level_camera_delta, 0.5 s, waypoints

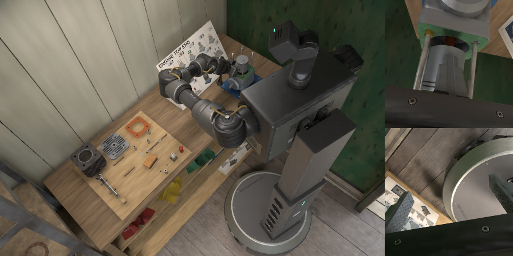R 519 1794 903, 0 100 0, 28 0 -96, 110. L 114 1322 1157, 51 71 49, -70 0 72, 0. Base. Camera 2332, -8 85 52, 100 9 0

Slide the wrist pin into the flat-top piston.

R500500500500500500500 L493490492500500500501 B500500500
